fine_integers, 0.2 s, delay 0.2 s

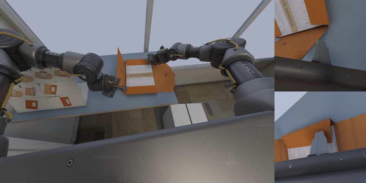R 732 -203 33, 61 32 -72, -6 -89 -45, 0. L 465 51 96, 39 -26 -88, -71 53 -47, 0. Base. Camera 112 -10 626, 51 -8 -86, -16 -99 0
73158,-20318,3321,-25673,2868,-8524,0,46461,5113,9594,-12751,25323,-6152,0,0,0,0

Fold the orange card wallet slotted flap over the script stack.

73121,-20541,1944,-25874,2872,-8282,28,47105,3518,9518,-8550,26528,-5404,4,-1,0,-5
